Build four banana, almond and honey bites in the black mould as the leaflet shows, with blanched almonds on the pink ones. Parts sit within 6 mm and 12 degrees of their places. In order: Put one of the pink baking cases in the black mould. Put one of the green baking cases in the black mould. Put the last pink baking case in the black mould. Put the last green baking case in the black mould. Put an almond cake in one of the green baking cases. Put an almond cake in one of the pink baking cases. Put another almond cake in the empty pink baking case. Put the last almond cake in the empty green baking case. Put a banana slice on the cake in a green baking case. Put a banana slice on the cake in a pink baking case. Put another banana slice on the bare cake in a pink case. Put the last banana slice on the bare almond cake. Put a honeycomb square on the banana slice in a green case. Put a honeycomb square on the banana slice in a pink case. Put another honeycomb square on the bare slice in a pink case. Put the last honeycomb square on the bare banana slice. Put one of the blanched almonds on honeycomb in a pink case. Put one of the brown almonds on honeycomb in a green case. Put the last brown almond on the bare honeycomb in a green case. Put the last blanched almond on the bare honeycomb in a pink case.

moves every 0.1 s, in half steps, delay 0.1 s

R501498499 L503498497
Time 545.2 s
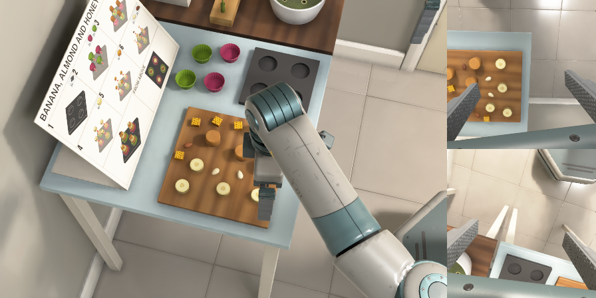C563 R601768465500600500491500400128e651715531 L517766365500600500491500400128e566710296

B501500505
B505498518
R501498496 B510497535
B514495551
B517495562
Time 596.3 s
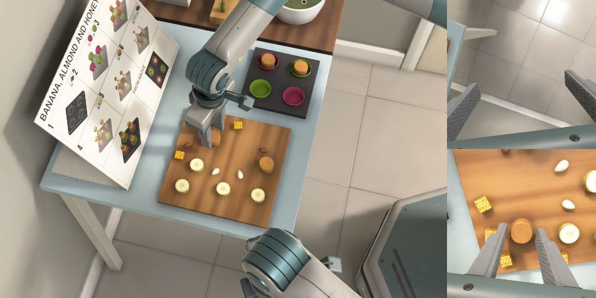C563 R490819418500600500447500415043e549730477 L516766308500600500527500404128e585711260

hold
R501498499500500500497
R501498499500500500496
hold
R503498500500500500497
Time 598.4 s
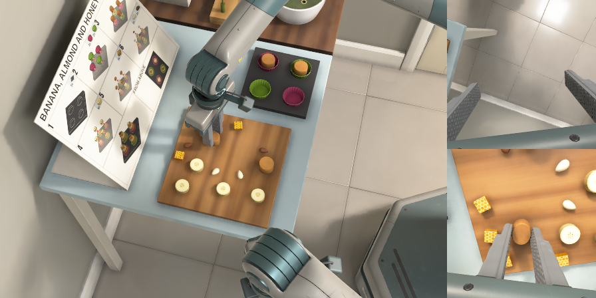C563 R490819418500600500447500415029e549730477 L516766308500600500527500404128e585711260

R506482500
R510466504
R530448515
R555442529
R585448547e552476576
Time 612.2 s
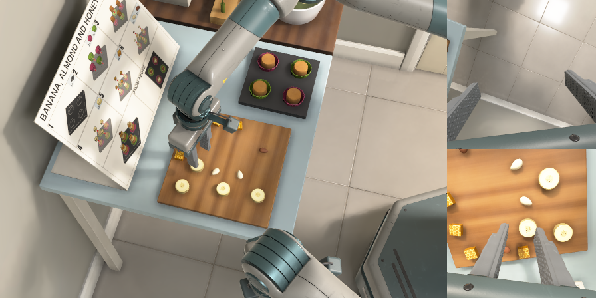C563 R481815402500600500447500415039e542729460 L516766308500600500527500404128e585711260

hold
hold
R501498499500500500500
hold
hold
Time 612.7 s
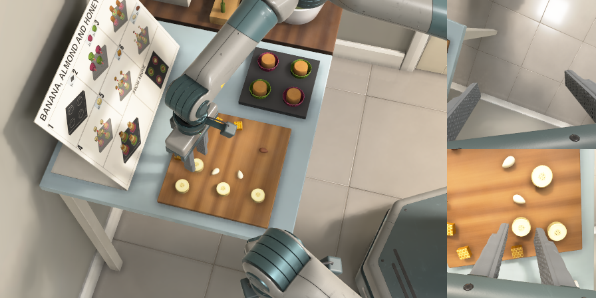C563 R481815401500600500447500415039e542729459 L516766308500600500527500404128e586711260

hold
R503510500
R503524500
R503536500e492518485
R501536499
R503530500
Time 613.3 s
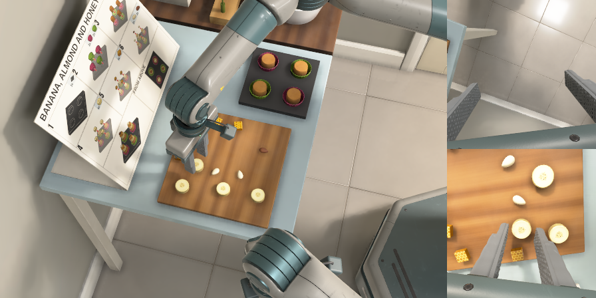C563 R481819401500600500447500415039e541731459 L516766308500600500527500404128e586711260

R503520500
hold
hold
hold
R503498500500500500497
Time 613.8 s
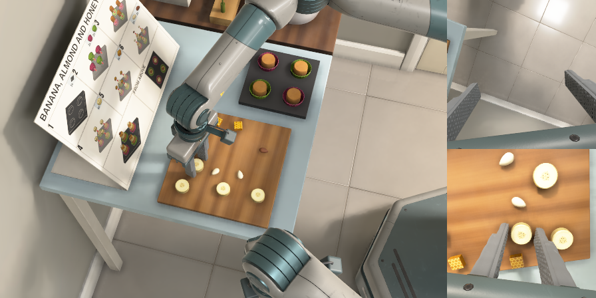C563 R481823401500600500447500415039e541733458 L516766308500600500527500404128e586711260

R503498500500500500496
hold
R501496499500500500497
hold
R501496499500500500497
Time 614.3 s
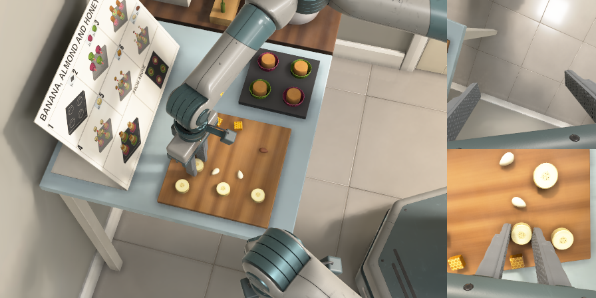C563 R481823401500600500447500415032e541733458 L516766308500600500527500404128e586711260

R503498500
R503498500500500500497
hold
hold
hold
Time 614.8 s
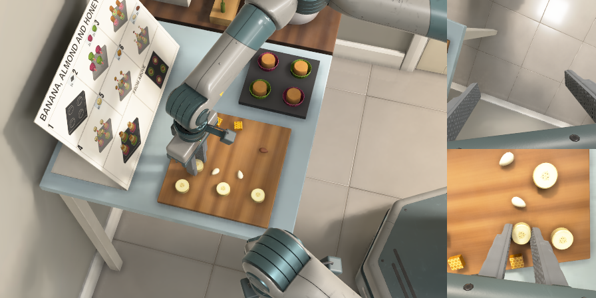C563 R481823401500600500447500415028e541733458 L516766308500600500527500404128e586711260

R503498500501500501497
R503498500501500501496
hold
hold
hold
hold
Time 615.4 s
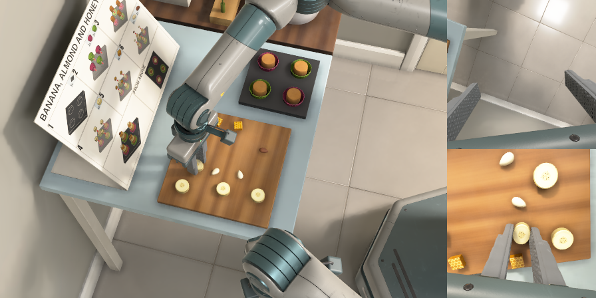C563 R481823401500600500447500415025e541733458 L516766308500600500527500404128e586711260

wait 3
R504482501
R510466507
R526448525
R550440546
R578446578
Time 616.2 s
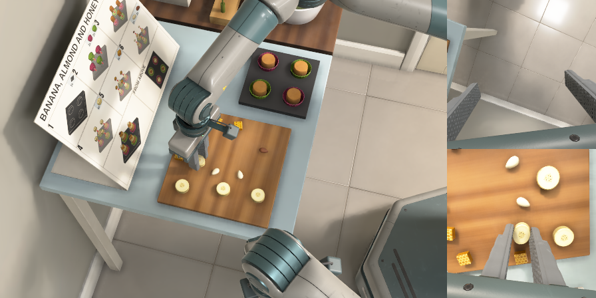C563 R483818403500600500447500415025e542731460 L516766308500600500527500404128e585711260

R600458601
R614474615e577486638
R621486619e585494634
R624496622500500497500e596504634
R624500622e603514627
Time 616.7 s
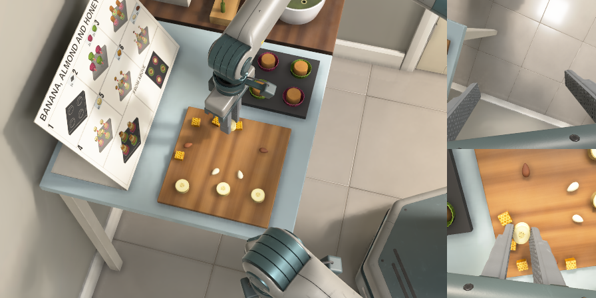C563 R502811424498600500447499415025e555725486 L516765308500600500527500404128e585710260

R624500622e611520621
R624500622
R624502622
R623504621
R617508615
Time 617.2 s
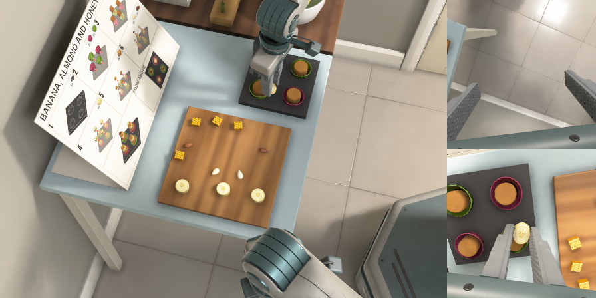C563 R527812449499600500447499415025e579730512 L516765308500600500527500404128e585711260

R605508604
R580508578
R554506551
R529502525
hold
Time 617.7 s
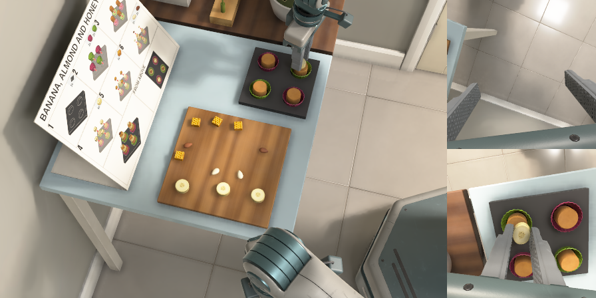C563 R544813466499600500447499415025e604740526 L516765308500600500527500404128e585711260

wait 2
R503498500
hold
R501502499
R501508499
R501514499
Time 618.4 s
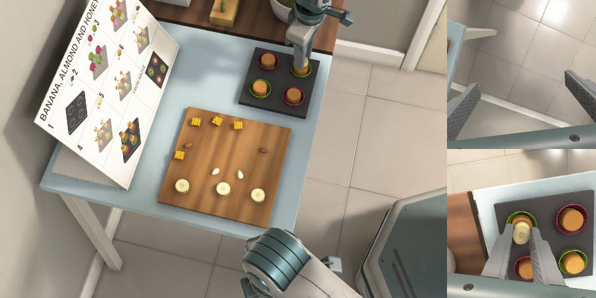C563 R545814467500600500447500415025e606741527 L516766308500600500527500404128e585711260

R503518500
R503516500
R503510500
hold
R501500499
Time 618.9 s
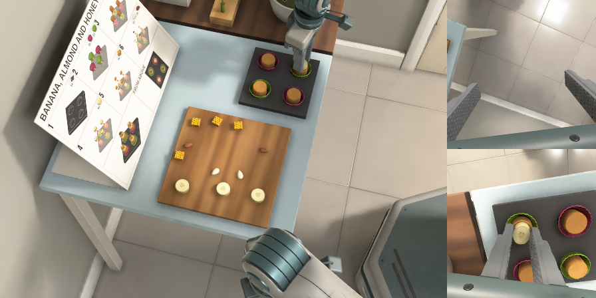C563 R545817467500600500447500415025e605741527 L516766308500600500527500404128e585711260

R501500499500500500515
hold
hold
hold
hold
hold
